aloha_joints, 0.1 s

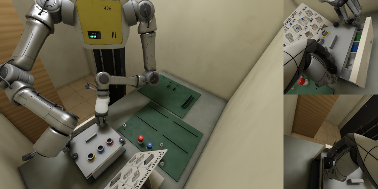R joints 51 31 -57 78 82 -115 -138, 569 -209 134, 0 0 -100, -97 -22 0, 33, tips 15 26 134, 25 75 135, 7 75 135, -11 43 71. L joints 20 12 -69 112 -12 -93 68, 446 -48 133, 0 0 -100, -99 11 0, 33, tips 15 -26 134, 25 -75 135, 7 -75 136, -11 -44 71. Torso joints 927. Base. Camera 923 49 752, -72 18 -67, 19 98 6
[0.349, 0.206, -1.198, 1.949, -0.214, -1.621, 1.185, 0.31, 0.015, -0.026, 0.134, 0.025, -0.075, 0.135, 0.007, -0.075, 0.136, -0.011, -0.044, 0.071, 0.882, 0.533, -0.992, 1.368, 1.431, -2.011, -2.407, 0.32, 0.015, 0.026, 0.134, 0.025, 0.075, 0.135, 0.007, 0.075, 0.135, -0.011, 0.043, 0.071, 0.927, 0.000, 0.000, 0.000]

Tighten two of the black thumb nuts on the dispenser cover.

[0.348, 0.208, -1.198, 1.950, -0.214, -1.620, 1.185, 0.28, 0.015, -0.029, 0.135, 0.025, -0.074, 0.135, 0.007, -0.072, 0.136, -0.011, -0.044, 0.072, 0.882, 0.532, -0.992, 1.368, 1.431, -2.011, -2.407, 0.27, 0.015, 0.029, 0.134, 0.025, 0.072, 0.135, 0.007, 0.072, 0.135, -0.011, 0.043, 0.071, 0.927, 0.000, 0.000, 0.000]
